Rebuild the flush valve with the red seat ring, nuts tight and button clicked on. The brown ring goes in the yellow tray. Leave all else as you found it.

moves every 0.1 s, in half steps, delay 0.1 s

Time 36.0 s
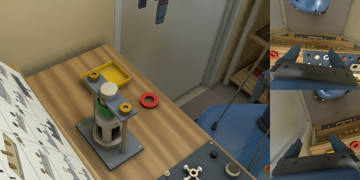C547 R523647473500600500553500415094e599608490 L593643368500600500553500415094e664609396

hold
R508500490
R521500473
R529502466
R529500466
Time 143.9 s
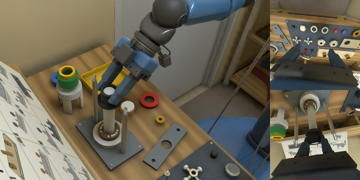C547 R492629366444571456562500421039e581605446 L584633327477596485553500415094e657612375

R532434511
R552470520
R567510525
R566552523
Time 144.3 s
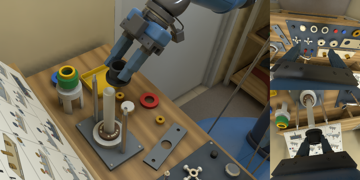C547 R499614369444571456562500421039e583605447 L583633327477596485553500415094e657612375

R556582520
R543600516
R531606512
R521608508
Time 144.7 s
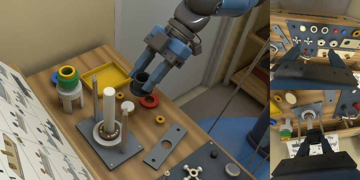C547 R511630373444571456562500421039e595610457 L584633327477596485553500415094e657612375

R518608506
R512608504
R507602503
R505584501
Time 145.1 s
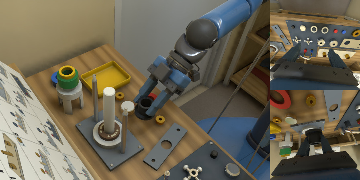C547 R515654375444571456562500421039e599611462 L584633327477596485553500415094e657612375

R503562501
R500542500
R500528500500500500517
R501514502
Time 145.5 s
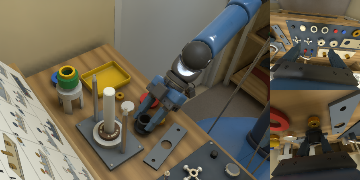C547 R516669375444571456562500421039e598611461 L584633327477596485553500415094e657612375

hold
hold
hold
hold
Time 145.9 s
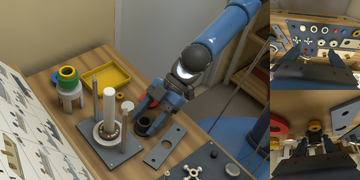C547 R516671375444570456562500421056e598611460 L584633327477596485553500415094e657612375

hold
hold
R511486507
R522472517
R529460525
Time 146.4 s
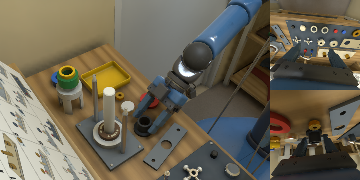C547 R517669376444571456562500421056e599611462 L583633327477596485553500415094e657612375

R528450527500500500515
R507444519
R478446506
R447456490
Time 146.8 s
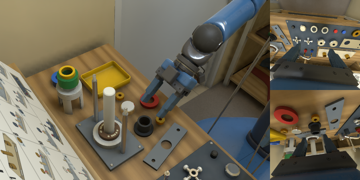C547 R521657381444571456562500421061e604612468 L584633327477596485553500415094e657612375

R424472476
R418498466
R422522461
R434540461
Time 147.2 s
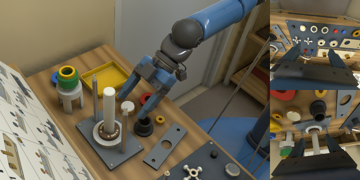C547 R505654375445571456562500421071e595611459 L584633327477596485553500415094e657612375

R449548466
R464542472
R477532481
R486524488
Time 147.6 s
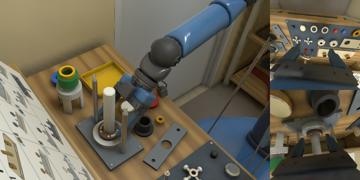C547 R494663368444571456562500421071e584606449 L584633327477596485553500415094e657612375

R490518492
R495508496
hold
hold
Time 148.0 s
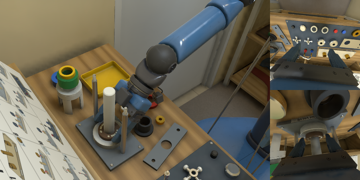C547 R492666366444571456562500421071e580604446 L584633327477596485553500415094e657612375

R500500500500500500475
hold
hold
hold
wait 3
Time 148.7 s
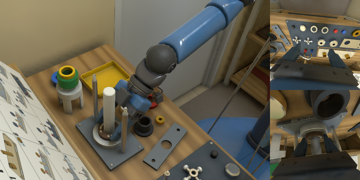C547 R492666366444571456562500421057e580604445 L584633327477596485553500415094e657612375

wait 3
R500484500
R500464500
R500440500
R500418500
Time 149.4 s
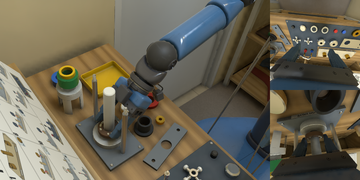C547 R492662366444571456562500421057e581605446 L583633327477596485553500415094e657612375

R500402500
R502396499
R500396500
R500396500
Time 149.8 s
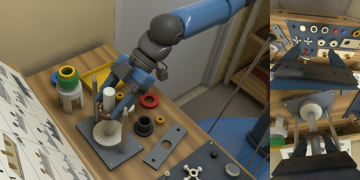C547 R492641366444571456562500421057e582605447 L584633327477596485553500415094e657612375

R498404501
R500420507
R495444531
R492468556
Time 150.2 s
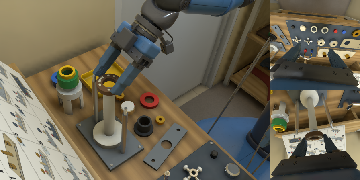C547 R492620367444571456562500421057e580604445 L584633327477596485553500415094e657612375

R491498581
R488522596
R488536599
R487548594
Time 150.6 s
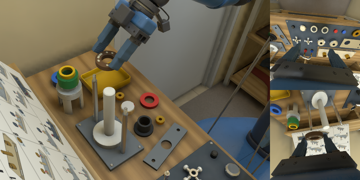C547 R490618384445571456562500421057e582607453 L584633327477596485553500415094e657612375

R489558589
R491566581
R491576573
R492584568
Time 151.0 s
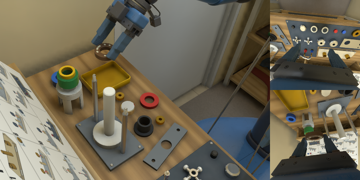C547 R487630403444570456562500421057e589610463 L584633327477596485553500415094e657612375

R494590555
R495592543
R498586527
R499572514
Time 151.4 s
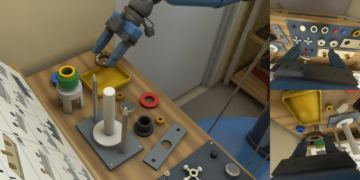C547 R486650416444570456562500421057e594611467 L584633327477596485553500415094e657612375

R501550506
R501528502
R500512500
hold
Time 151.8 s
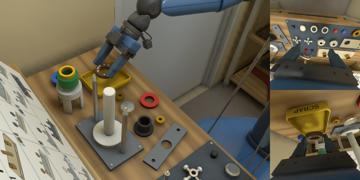C547 R486662418444571456562500421057e594611467 L584633327477596485553500415094e657612375

hold
hold
R500516500
R500534500
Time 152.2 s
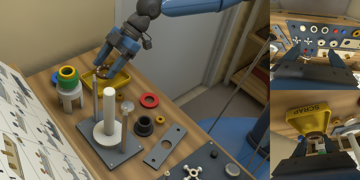C547 R486662418444571456562500421057e594611467 L584633327477596485553500415094e657612375

R500538500
R500532500
R501526502
R501520502500500500510
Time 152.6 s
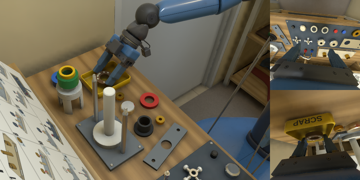C547 R486670418444570456562500421057e593611467 L584633327477596485553500415094e657612375

R501512502500500500509
R500504500
hold
hold
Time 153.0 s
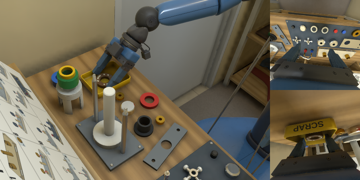C547 R486672418444570456562500421066e592611467 L584633327477596485553500415094e657612375

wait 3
R500482500
R503460501
R512442497
R525430494500500500508
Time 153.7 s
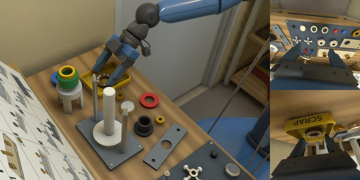C547 R486668418444570456562500421066e593611467 L583633327477596485553500415094e657612375

R547432492
R570446488
R584466484
R591484480
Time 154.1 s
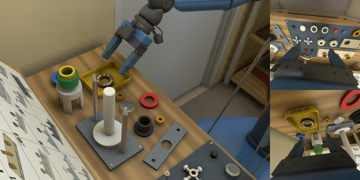C547 R496653416444571456562500421074e604612470 L583633327477596485553500415094e657612375

R592502479
R590516478
R584532477
R573544474
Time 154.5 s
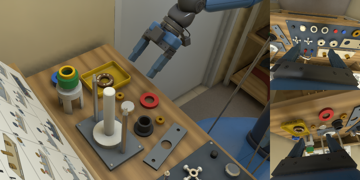C547 R516653412444571457561500421074e618611478 L584633327477596485553500415094e657612375

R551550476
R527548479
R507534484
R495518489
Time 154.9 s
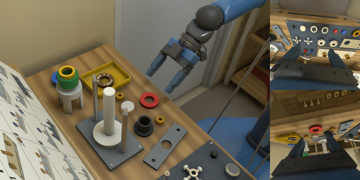C547 R528663407444570456562500421074e621610483 L584633327477596485553500415094e657612375

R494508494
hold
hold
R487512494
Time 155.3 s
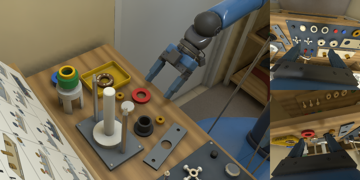C547 R527665405444570456562500421074e620611482 L583633327477596485553500415094e657612375

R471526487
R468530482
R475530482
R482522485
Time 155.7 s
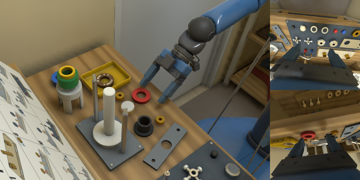C547 R522670403444570456562500421074e615612478 L584633327477596485553500415094e657612375

R490518492
R498520497501500497472
hold
hold
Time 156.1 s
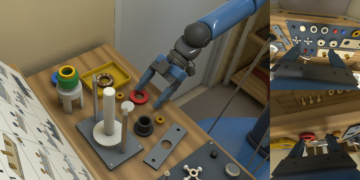C547 R520671400443569456562501421073e612612475 L584633327476596485553500415094e657612375

hold
hold
hold
R504518502
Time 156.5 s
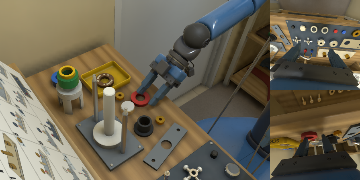C547 R519671400443569456562502421046e612612475 L584633327477596485553500415094e657612375

hold
hold
R513506511
R523494519
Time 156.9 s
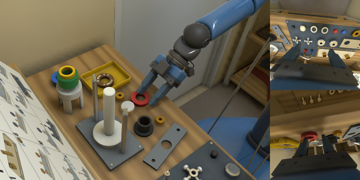C547 R519671400443569457562502421045e612612475 L584633327477596485553500415094e657612375

R530474522
R532460525
R520464525
R502474522500500500528
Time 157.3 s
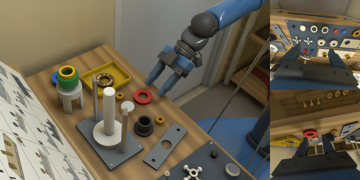C547 R525665405444571456562500421045e618611481 L583633327477596485553500415094e657612375

R481492511
R469508503
R475514497
R487512494
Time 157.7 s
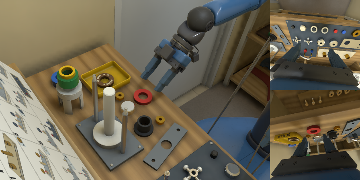C547 R521664407444571456562500421059e619611480 L584633327477596485553500415094e657612375

R495506496
R500502500
hold
hold
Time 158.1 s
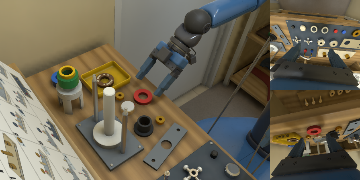C547 R520665407444571457562500421073e617611478 L584633327477596485553500415094e657612375

R496516498
R492530495
R488530491
R484526486
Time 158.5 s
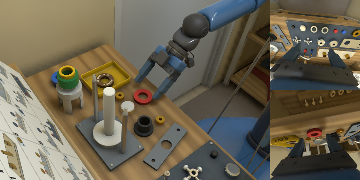C547 R519669406444571457562500421073e616612478 L584633327477596485553500415094e657612375

R484520486
R489516490
R495508496
hold
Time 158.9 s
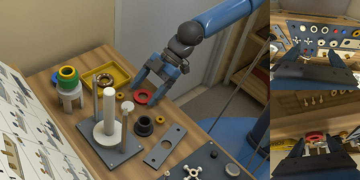C547 R516673403444571456562500421073e612612475 L584633327477596485553500415094e657612375

R501502502
R500502500500500500472
hold
hold
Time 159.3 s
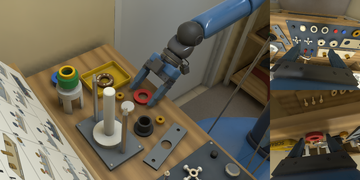C547 R516673404444571456562500421073e611612474 L584633327477596485553500415094e657612375

hold
hold
hold
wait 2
R500484500
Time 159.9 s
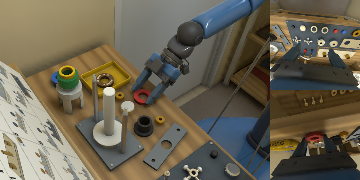C547 R516673403444571456562500421055e611612474 L584633327477596485553500415094e657612375

R500462500
R497438495
R493418488
R486406478
